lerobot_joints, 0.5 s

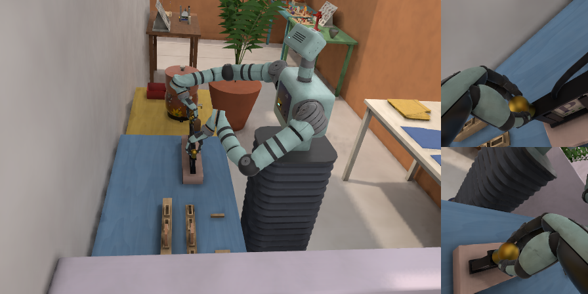R joints 58 51 -55 63 151 -121 -71, 468 -285 176, 0 0 -100, -68 74 0, 23, tips 12 21 104, 18 57 106, 4 56 105. L joints 49 20 -52 101 58 -126 120, 472 34 175, 0 0 -100, -97 -22 -1, 23, tips 13 -22 104, 18 -57 105, 3 -57 105. Torso joints 366. Base. Camera 595 1384 1113, -15 -82 -55, -99 12 9
{"right_j1.pos": 58.1, "right_j2.pos": 51.5, "right_j3.pos": -55.5, "right_j4.pos": 63.2, "right_j5.pos": 151.2, "right_j6.pos": -121.0, "right_j7.pos": -70.5, "right_grip.pos": 29, "right_thumb_x.pos": 11.7, "right_thumb_y.pos": 20.5, "right_thumb_z.pos": 104.1, "right_index_x.pos": 17.9, "right_index_y.pos": 56.8, "right_index_z.pos": 105.5, "right_middle_x.pos": 3.6, "right_middle_y.pos": 55.6, "right_middle_z.pos": 104.7, "left_j1.pos": 48.5, "left_j2.pos": 19.6, "left_j3.pos": -52.1, "left_j4.pos": 101.2, "left_j5.pos": 58.0, "left_j6.pos": -125.9, "left_j7.pos": 120.3, "left_grip.pos": 28, "left_thumb_x.pos": 12.9, "left_thumb_y.pos": -21.7, "left_thumb_z.pos": 104.1, "left_index_x.pos": 18.4, "left_index_y.pos": -56.6, "left_index_z.pos": 105.1, "left_middle_x.pos": 3.4, "left_middle_y.pos": -57.2, "left_middle_z.pos": 104.7, "t1.pos": 365.7, "forward.pos": 0.0, "left.pos": 0.0, "turn_left.pos": 0.0}

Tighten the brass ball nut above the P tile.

{"right_j1.pos": 44.4, "right_j2.pos": 66.7, "right_j3.pos": -49.1, "right_j4.pos": 87.7, "right_j5.pos": 128.6, "right_j6.pos": -71.6, "right_j7.pos": -40.7, "right_grip.pos": 10, "right_thumb_x.pos": 15.0, "right_thumb_y.pos": 39.8, "right_thumb_z.pos": 98.4, "right_index_x.pos": 17.0, "right_index_y.pos": 41.5, "right_index_z.pos": 100.7, "right_middle_x.pos": 3.8, "right_middle_y.pos": 49.6, "right_middle_z.pos": 102.7, "left_j1.pos": 52.1, "left_j2.pos": 36.7, "left_j3.pos": -55.4, "left_j4.pos": 102.4, "left_j5.pos": 68.4, "left_j6.pos": -75.0, "left_j7.pos": 47.2, "left_grip.pos": 9, "left_thumb_x.pos": 13.9, "left_thumb_y.pos": -40.9, "left_thumb_z.pos": 97.7, "left_index_x.pos": 17.4, "left_index_y.pos": -43.0, "left_index_z.pos": 100.7, "left_middle_x.pos": 4.1, "left_middle_y.pos": -50.7, "left_middle_z.pos": 102.2, "t1.pos": 365.1, "forward.pos": 0.1, "left.pos": -0.1, "turn_left.pos": 0.0}
